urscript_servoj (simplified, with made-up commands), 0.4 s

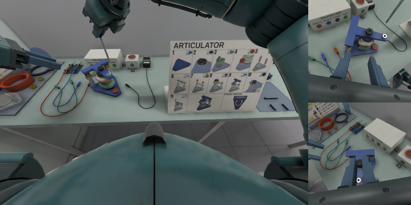R joints 107 5 -84 82 -94 51 25, 506 188 276, 41 67 -62, 86 -51 1, 12. L joints 114 94 -94 116 -69 65 -17, 430 350 206, 54 -46 -71, -64 -77 1, 37. Torso joints 323. Base. Head 0 52. Camera 104 0 404, 62 0 -79, 0 -100 0
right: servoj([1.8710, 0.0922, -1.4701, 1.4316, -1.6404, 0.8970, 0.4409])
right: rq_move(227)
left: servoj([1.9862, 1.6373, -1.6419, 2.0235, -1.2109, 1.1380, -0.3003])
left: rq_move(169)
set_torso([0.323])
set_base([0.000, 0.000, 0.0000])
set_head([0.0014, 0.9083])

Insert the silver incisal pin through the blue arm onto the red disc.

right: servoj([1.8648, 0.0834, -1.4718, 1.4373, -1.6467, 0.8873, 0.4454])
right: rq_move(254)
